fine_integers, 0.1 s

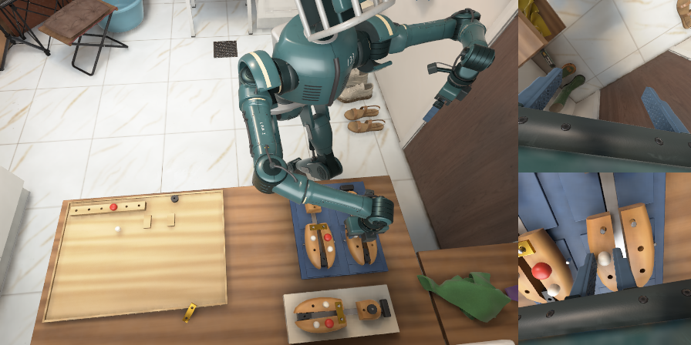R 551 -103 828, 0 0 -100, 34 94 0, 24. L 317 322 981, -1 0 -100, -39 92 0, 110. Base. Camera 653 -509 1756, -41 21 -89, 43 90 2
55143,-10261,82790,5498,30927,-10,2357,31715,32163,98075,6231,-30718,15,11000,0,0,0

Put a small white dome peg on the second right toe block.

55145,-10262,84191,5507,30952,-14,3065,31748,32157,98067,6230,-30716,14,11000,-3,-6,1
